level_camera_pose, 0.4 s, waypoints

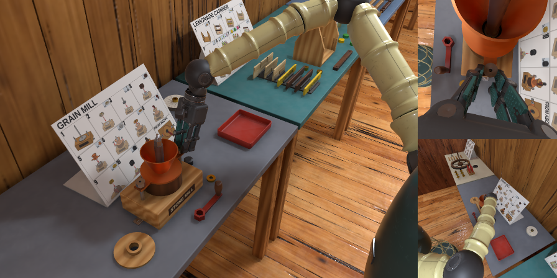R -75 758 900, -22 95 -22, -68 1 73, 25. Base. Camera 903, 0 63 77, 100 0 0
R481689475478595478432501573025 B500500500

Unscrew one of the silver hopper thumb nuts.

R478690477497595469400500510000
